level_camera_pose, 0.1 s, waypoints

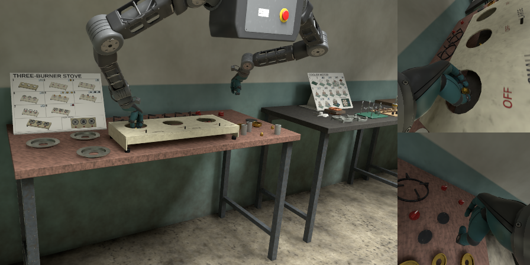R 226 314 1932, 0 100 -1, -25 1 97, 16, tips 17 25 106, 17 69 107, 6 43 75, -10 41 66. L -266 436 1521, -1 100 -1, -33 -1 -94, 19, tips 15 -30 124, 24 -64 126, 7 -64 126, -10 -41 66. Base. Camera 490, 2 27 96, 100 -6 0
R556578733500600499475501597016t500500500i500500500m500500500r500500500 L433609630499600499467499406019t500500500i500500500m500500500r500500500 B500500500

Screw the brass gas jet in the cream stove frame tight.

R556578733499600499475501597016r500500501 L434609630500600501493501400018t500499500
